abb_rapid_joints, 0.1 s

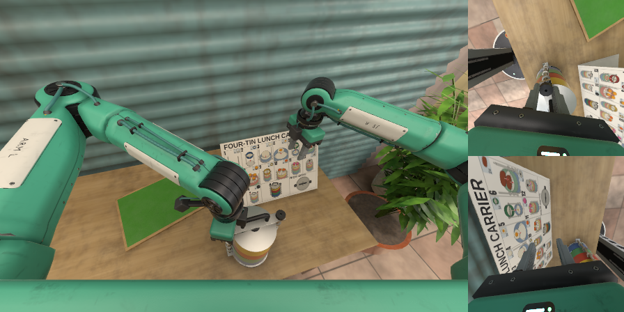R joints 78 47 -75 110 -95 99 130, 547 -215 282, 0 0 -100, -93 -38 0, 43. L joints 93 16 -99 136 85 -83 -161, 299 14 247, 1 0 -100, 98 -19 1, 26. Torso joints 729. Base. Head 0 48. Camera 135 -1 719, 67 0 -74, 0 -100 0
T_ROB_R: MoveAbsJ [78.4,46.7,-74.9,110.2,-95.3,98.9,129.7], vmax, fine, tool0;
T_ROB_R: g_MoveTo 43.5;
T_ROB_L: MoveAbsJ [92.6,16.4,-98.5,136.3,85.5,-83.0,-160.6], vmax, fine, tool0;
T_ROB_L: g_MoveTo 26.1;
Set_torso [729.5];
Set_base [0.0,0.0,0.0];
Set_head [0.0,47.9];

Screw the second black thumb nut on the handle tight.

T_ROB_L: MoveAbsJ [92.9,16.4,-98.1,136.3,86.0,-83.2,-160.0], vmax, fine, tool0;
T_ROB_L: g_MoveTo 41.1;
Set_base [0.1,0.0,0.0];
